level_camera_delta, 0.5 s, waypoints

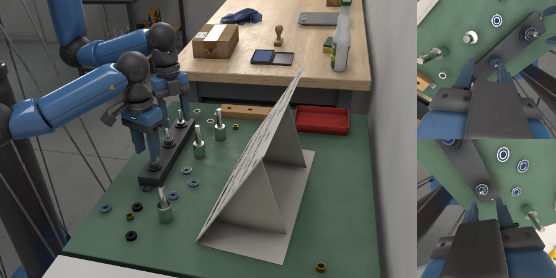R -193 569 852, 0 100 1, 82 1 -58, 40. L -128 556 983, 7 98 -17, -93 0 -36, 50. Base. Camera 669, -4 54 84, 100 7 0

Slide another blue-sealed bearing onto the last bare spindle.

R461543361499458500500 L544558347518454511500 B500500500
